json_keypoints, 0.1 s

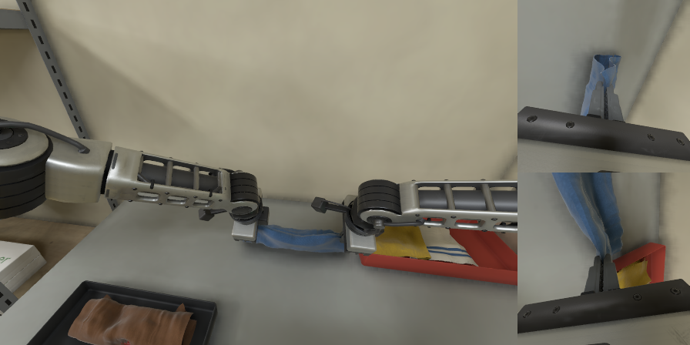R 480 -255 98, 44 -11 -89, 86 -23 45, 2. L 539 -34 98, 47 -13 -87, 84 -22 49, 2. Base. Head -6 32. Camera 129 -9 512, 85 -8 -52, -10 -100 0
{"right": {"points": [427.6, -241.1, 204.6, 470.8, -252.2, 92.6, 490.0, -257.4, 102.8]}, "left": {"points": [482.2, -19.3, 202.5, 548.4, -36.8, 103.3, 529.6, -31.9, 92.4]}, "base": [0.0, 0.0, 0.000], "head": [-0.100, 0.552]}

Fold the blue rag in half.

{"right": {"points": [409.0, -236.2, 188.4, 455.3, -248.5, 77.7, 475.3, -253.8, 89.2]}, "left": {"points": [463.6, -14.4, 185.2, 533.3, -32.3, 88.5, 514.7, -27.4, 76.8]}}
